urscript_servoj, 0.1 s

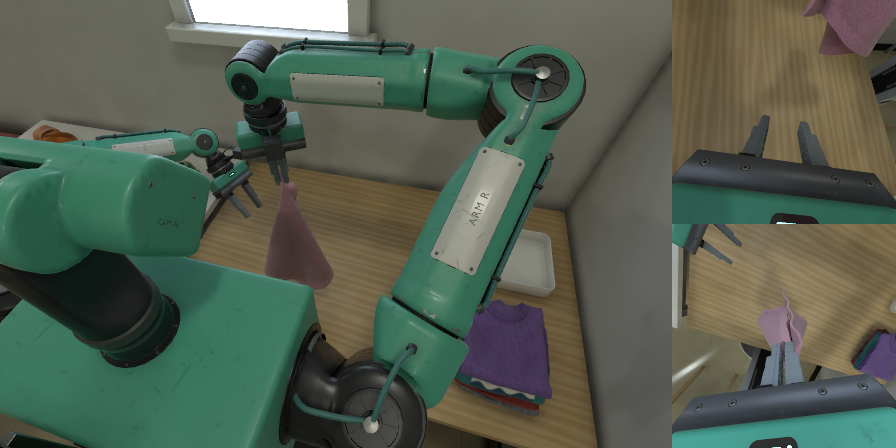R joints 120 18 -92 110 119 -88 62, 422 12 409, 0 -1 -100, 49 -87 1, 4. L joints 85 54 -98 102 122 -65 -68, 525 188 160, -24 -57 -79, -96 28 9, 38. Torso joints 629. Base. Camera -28 -255 871, 60 22 -77, 28 -96 -5
servoj([2.0996, 0.3222, -1.5989, 1.9233, 2.0834, -1.5402, 1.0747]) # right
rq_move(245) # right
servoj([1.4776, 0.9504, -1.7152, 1.7869, 2.1221, -1.1346, -1.1871]) # left
rq_move(166) # left
set_torso([0.629])
set_base([0.000, 0.000, 0.0000])

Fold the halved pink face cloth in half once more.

servoj([2.0770, 0.3248, -1.5768, 1.9256, 2.0680, -1.5594, 0.9542]) # right
rq_move(255) # right
servoj([1.4389, 0.9449, -1.6869, 1.7626, 2.1707, -1.1512, -1.2915]) # left
set_base([0.000, 0.000, -0.0002])
